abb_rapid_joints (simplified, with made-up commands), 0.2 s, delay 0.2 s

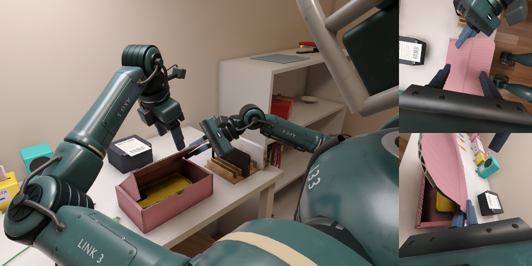R joints 49 39 -43 107 -109 54 -66, 542 -63 119, 49 73 -48, 66 5 75, 6. L joints 85 18 -55 87 -97 101 -26, 502 14 208, 14 -34 -93, -99 0 -15, 68. Torso joints 262. Base. Camera 4 331 485, 70 -58 -42, -64 -77 -2
T_ROB_R: MoveAbsJ [49.0,39.0,-43.1,107.4,-109.3,53.5,-66.1], v10, fine, tool0;
T_ROB_R: g_MoveTo 6.2;
T_ROB_L: MoveAbsJ [84.8,17.9,-55.4,87.4,-97.0,101.0,-25.5], v10, fine, tool0;
T_ROB_L: g_MoveTo 67.6;
Set_torso [262.2];
Set_base [0.0,0.0,0.0];

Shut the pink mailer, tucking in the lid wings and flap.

T_ROB_R: MoveAbsJ [46.4,40.1,-43.0,109.5,-112.3,49.8,-67.4], v60, fine, tool0;
T_ROB_R: g_MoveTo 6.0;
T_ROB_L: MoveAbsJ [78.6,21.3,-58.0,95.3,-101.7,95.8,-23.0], v200, fine, tool0;
T_ROB_L: g_MoveTo 64.6;
Set_base [-0.2,0.0,0.0];
